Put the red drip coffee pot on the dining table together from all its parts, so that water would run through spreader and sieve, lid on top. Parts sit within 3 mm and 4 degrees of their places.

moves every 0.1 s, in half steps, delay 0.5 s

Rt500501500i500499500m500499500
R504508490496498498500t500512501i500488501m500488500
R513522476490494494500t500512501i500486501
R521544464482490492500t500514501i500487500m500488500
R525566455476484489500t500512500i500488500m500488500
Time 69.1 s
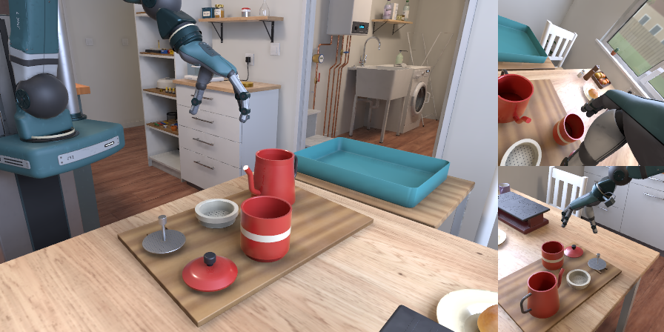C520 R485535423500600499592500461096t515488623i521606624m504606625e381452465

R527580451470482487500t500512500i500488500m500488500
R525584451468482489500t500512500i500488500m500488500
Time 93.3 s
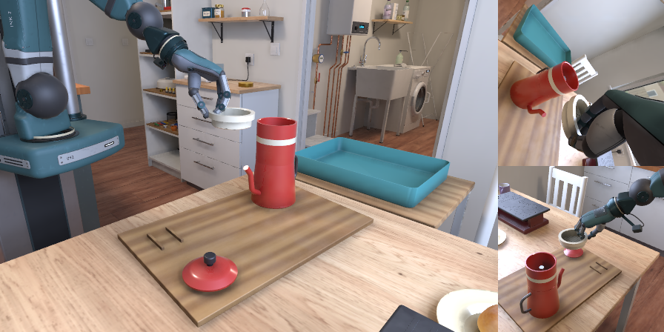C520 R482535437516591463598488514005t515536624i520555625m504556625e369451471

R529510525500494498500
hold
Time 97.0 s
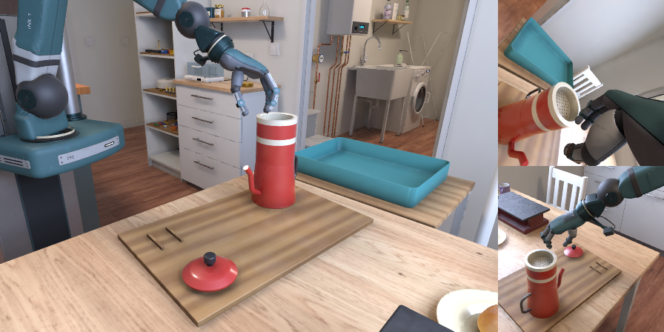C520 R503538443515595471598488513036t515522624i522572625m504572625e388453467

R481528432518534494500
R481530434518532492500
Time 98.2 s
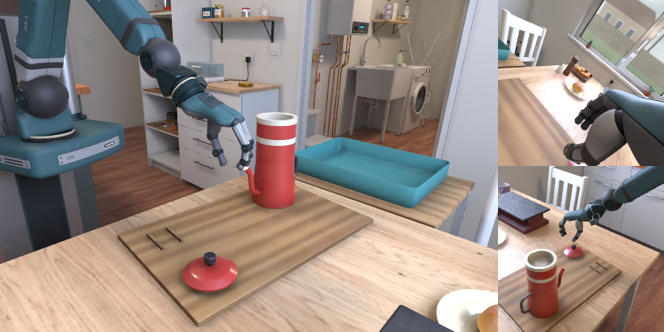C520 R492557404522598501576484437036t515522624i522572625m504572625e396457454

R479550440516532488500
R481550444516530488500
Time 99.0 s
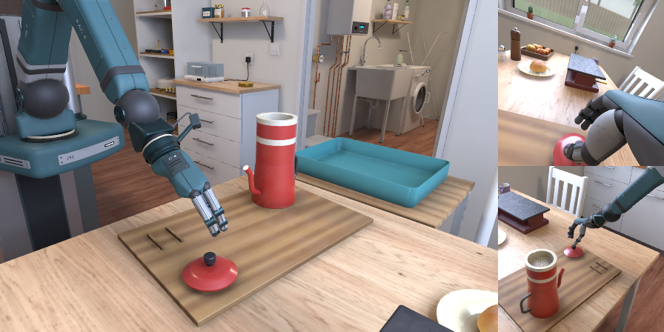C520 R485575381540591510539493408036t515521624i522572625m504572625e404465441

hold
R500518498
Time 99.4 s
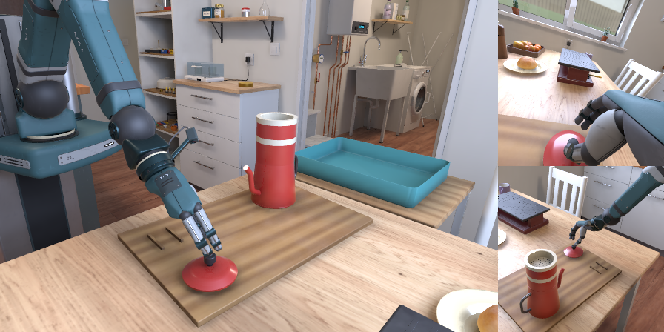C520 R484580377542590509534494406036t515521624i522572625m504572625e407469436

R498536500
R500520500
R500506500
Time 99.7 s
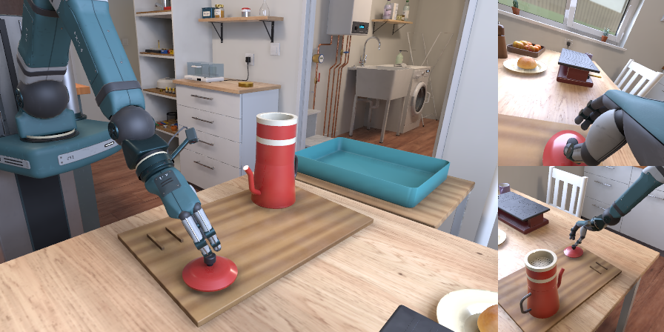C520 R484580377542590509534494406036t515521624i522572625m504572625e407469436

hold
Rt500505500i500495500m500496500
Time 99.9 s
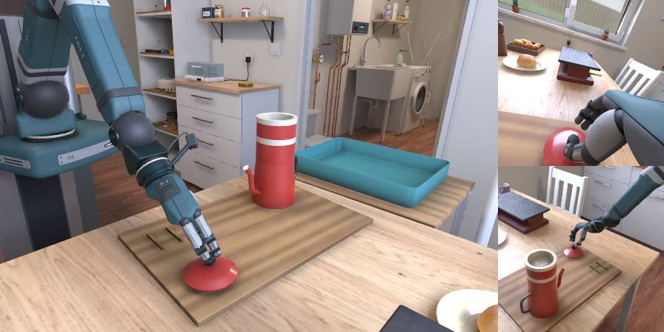C520 R484585377542590509534494406036t515521624i522572625m504572625e409472433

hold
Ri500495500m500496500
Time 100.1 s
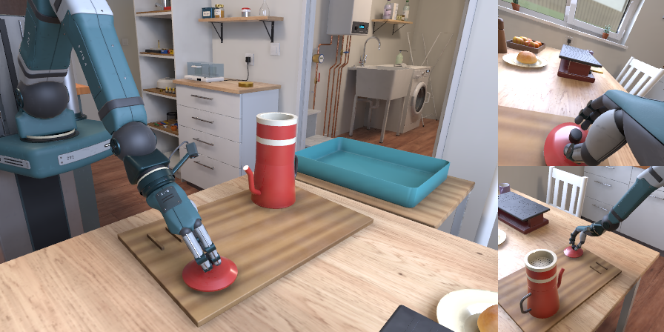C520 R483588377542590509534494406036t515521624i522572625m504572625e410473433

Rt500503500i500495500m500496500
Rt500503500i500495500m500496500
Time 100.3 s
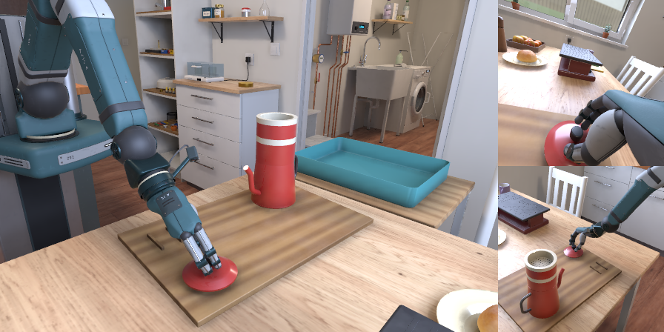C520 R484589377542590509534494406036t515521624i522572625m504572625e411473432

Rt500503500i500495500m500496500
Rt500503500i500495500m500496500
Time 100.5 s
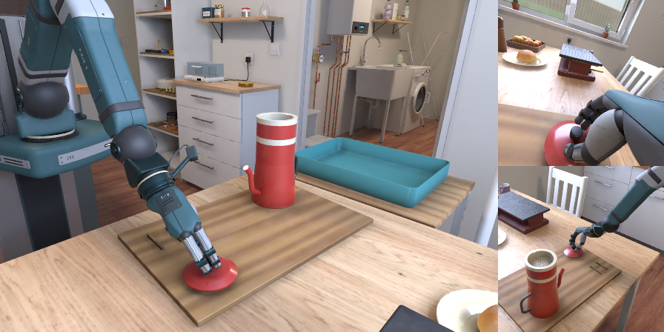C520 R483589377542590509534493406031t515524624i522570625m504570625e411473432

Rt500503500i500495500m500496500
Rt500499500i499500500m500496500
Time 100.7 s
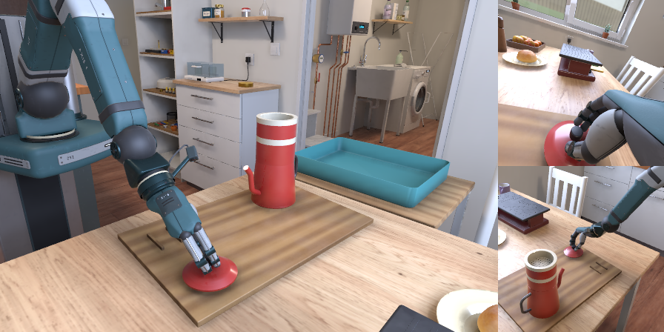C520 R483589377542590509534493406026t515526624i522567625m505568625e411473432

Rm500496500
Rm500495500
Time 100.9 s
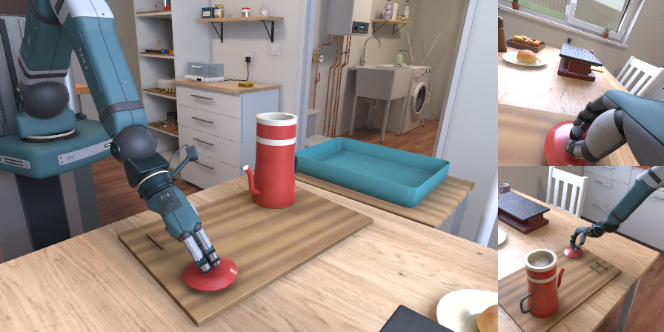C520 R483589377542590509534493406023t515527624i522564625m505566625e411473432

Rt500504499i500495499m500501500
Rt500509498i500493498m500500499
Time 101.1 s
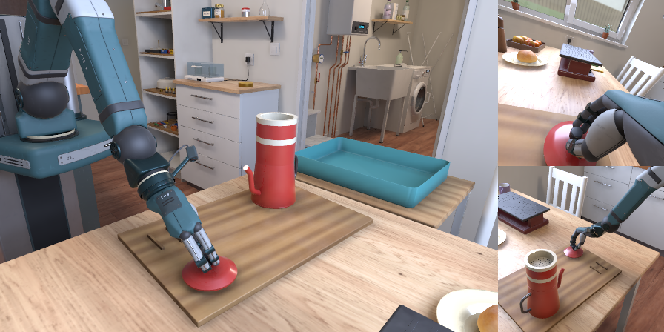C520 R483589377542590509534493406019t515529624i522562626m505564625e411473432

hold
R500498500t500506499i500496499
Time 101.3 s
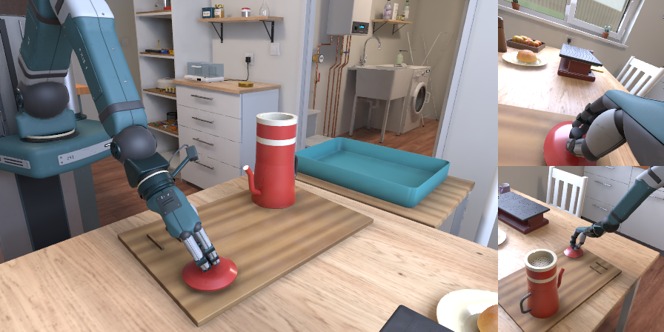C520 R483589377542590509534493406017t515529624i522561626m505561625e411473432

R500486500t501507499i500495499
R500470502
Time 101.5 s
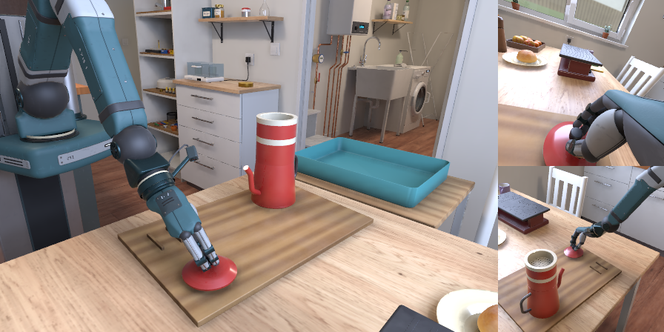C520 R483589377542590509534493406018t515527624i521562626m505559625e411473432

R504450508500498500500t501508498i500494498m500498499
R508434518500496500500
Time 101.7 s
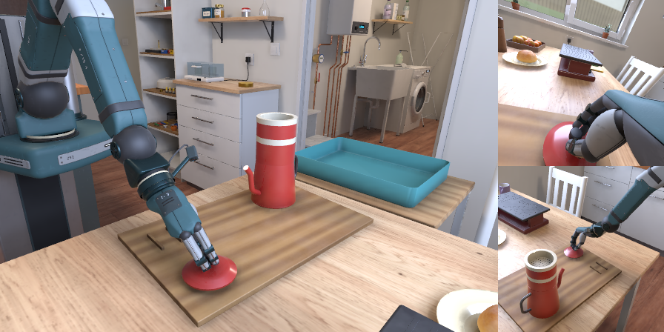C520 R483589377542590509534493406017t515529624i521560625m504560625e411473432

R515420534500492500500t502509498i499493498
R519412548500488502500t502510498i499492498
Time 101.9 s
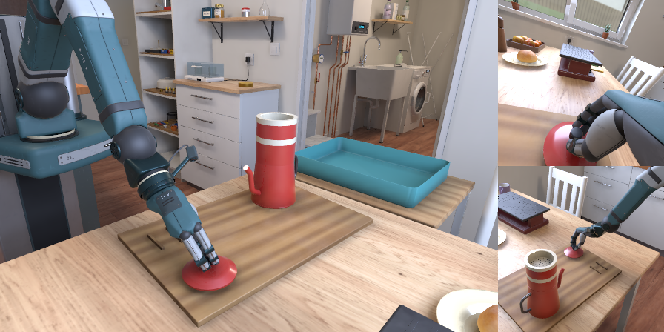C520 R483589377542590509534494406016t515529624i521560625m504560625e410473432

R525414557500486502500m500498499
R529418563500486502500t502510497i499492497
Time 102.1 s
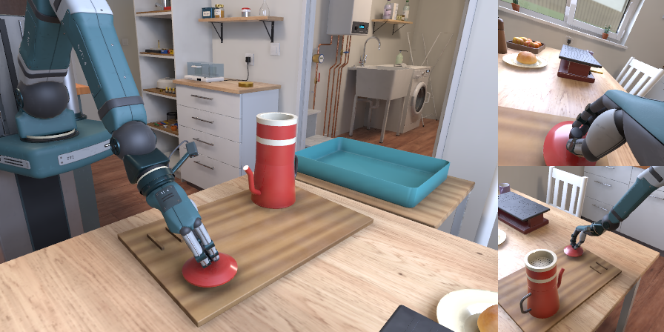C520 R484586377542590509534493406016t515529624i521560626m504560625e409471434

R532422569500484502500
R532426573500484502500
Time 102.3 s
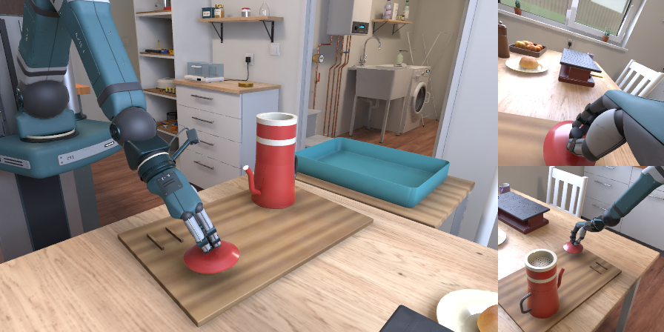C520 R484579378542590509535493407015t515530624i522560626m504560625e406468437

R534430575500482502500
R536432577500482500500
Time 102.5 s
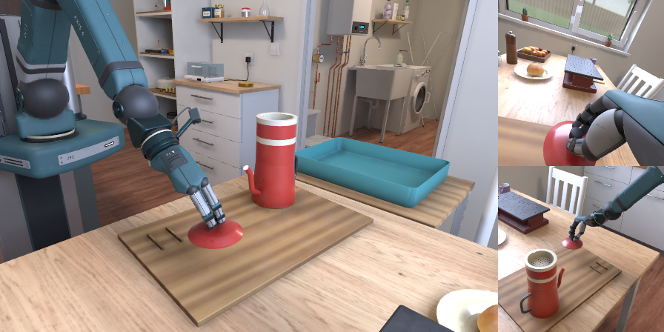C520 R486569383541590511539493408015t515530624i521560626m504560625e402463443

R536434581500482500500
R536438583500482502500
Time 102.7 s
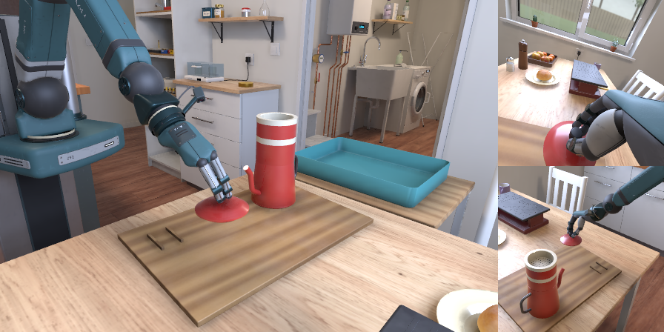C520 R489560390540591513544493410015t515530624i521560626m504560624e398460448

R538442585500480502500
R540444587500480500500
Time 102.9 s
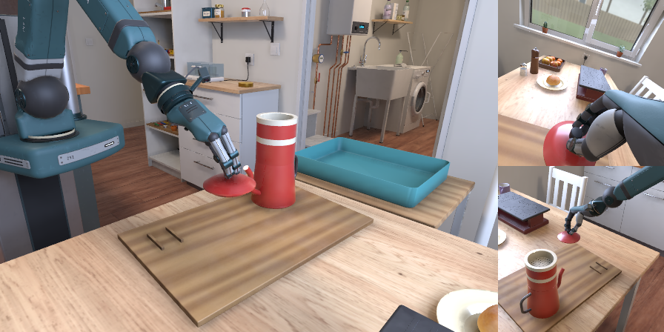C520 R493550399538591515550493414015t515530624i521560626m504560624e393456455

R540448589500480500500
R540452591500480502500
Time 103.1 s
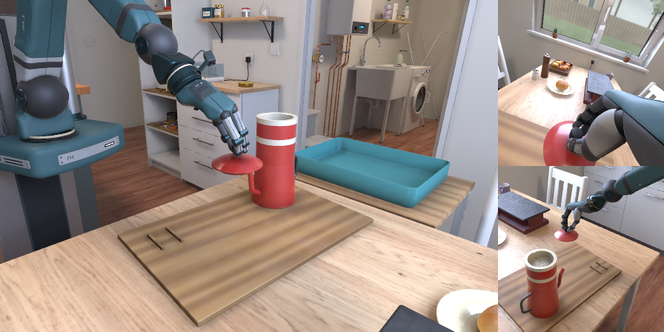C520 R496543408537591517556493417015t515530624i521560626m504560624e391455459

R542460595500480502500
R542472597500478500500
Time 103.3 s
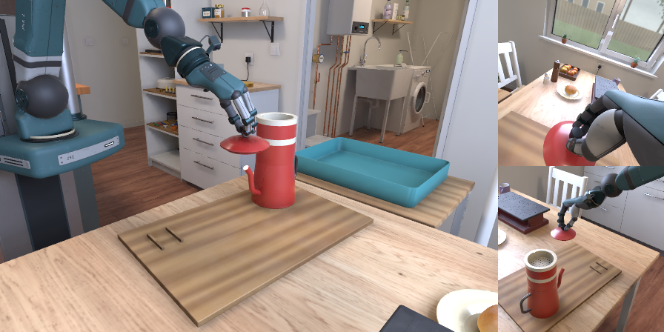C520 R499538414535592519560493421015t515530624i521560625m504560624e390454460

R540492595500480500500
R536510585500482500500
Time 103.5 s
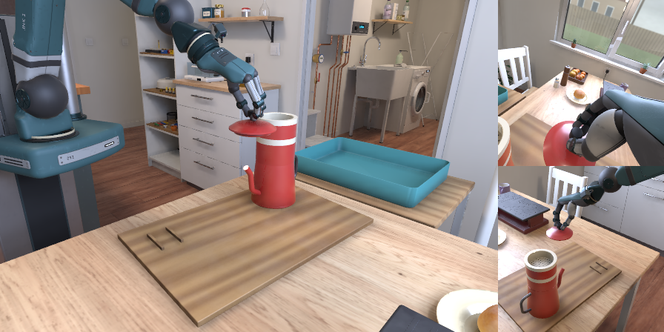C520 R503532423534592521566493425015t515530624i521560625m504560624e389454463

R525526561500488500500
R515530536500494500500
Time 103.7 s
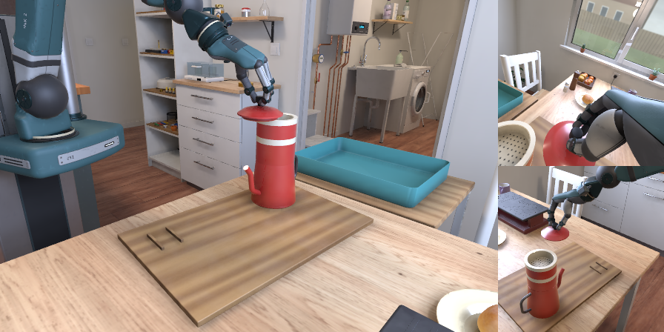C520 R507527433531592524572494431015t515530624i521560625m504560624e388454464

R506520516
hold
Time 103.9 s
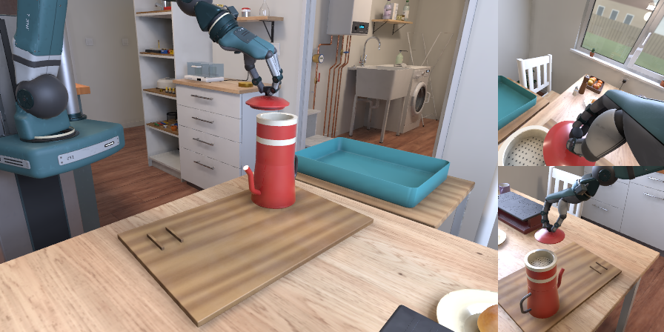C520 R511524443529592526577494437015t515530624i521560625m504560624e390454466

hold
R498498502500500500500i500491497m500499500
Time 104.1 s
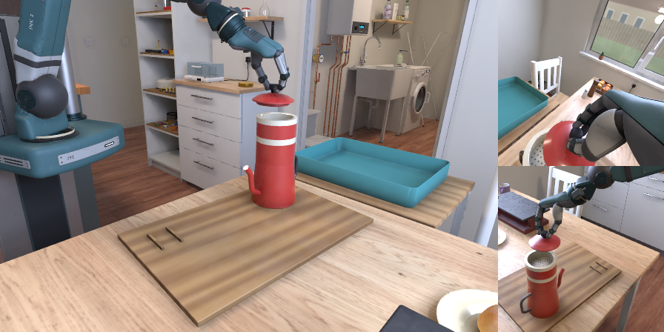C520 R515525452527592527581494442015t515530624i521560625m504560624e392454467

R500500502500500498500
R500508502502500496500
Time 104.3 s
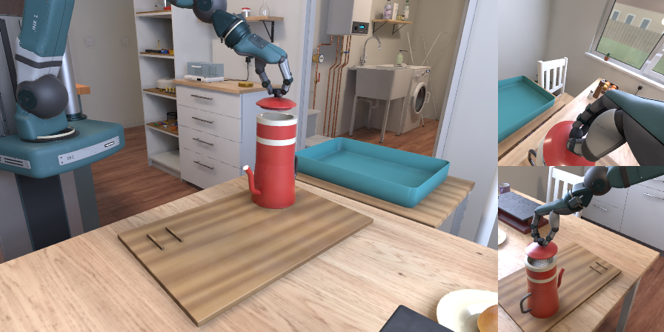C520 R517528456526592528583494444015t515530624i521560625m504560624e395455467

R498518502502502496500
R498520500
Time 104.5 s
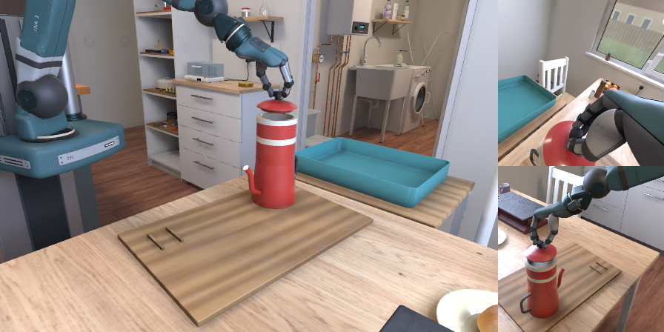C520 R517529456526592528583494444015t515530624i521560625m504560624e395455467

R500518500
R500518500
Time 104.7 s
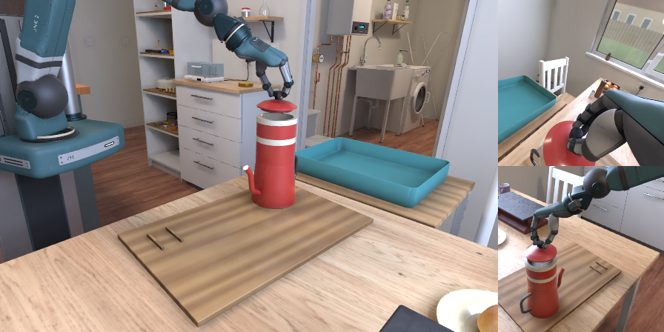C520 R517529456526592529583494444015t515530624i521560625m504560624e395455467

R500514500
R500510500
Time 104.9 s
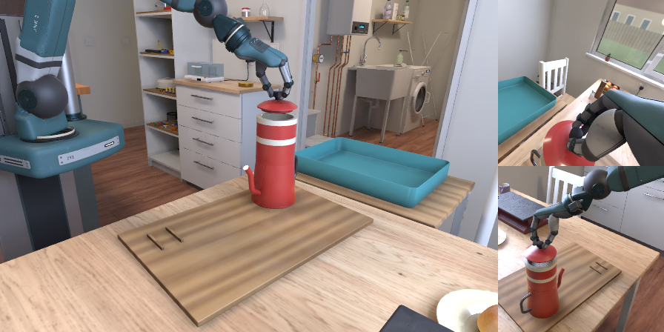C520 R517529457527592529583493444015t515530624i522560625m504560625e395455467

hold
hold
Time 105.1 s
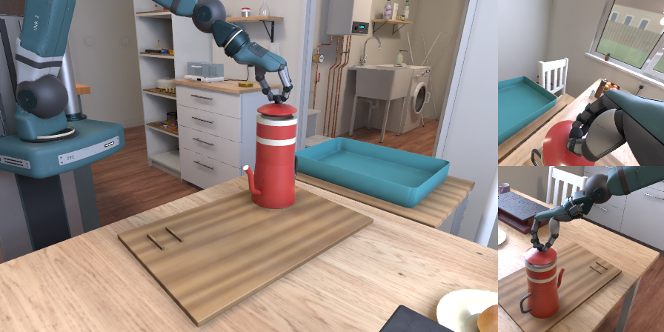C520 R517532457528591529582493444015t515530624i522560625m504560625e395455467

hold
Rt501505499i499495499m500499500
